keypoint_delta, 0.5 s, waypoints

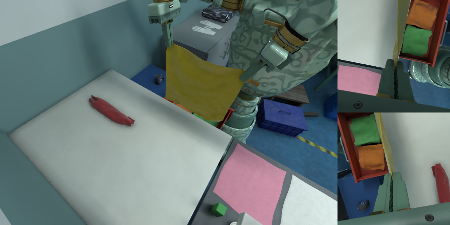R 12 277 519, 17 97 -18, -58 -5 -82, 2. L 240 288 363, -28 95 14, 59 6 81, 2. Base. Camera 1405, 3 79 61, 100 -4 0

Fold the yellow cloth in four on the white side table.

R500500500502500504497500496 L500500500503500503497500496 B500500500
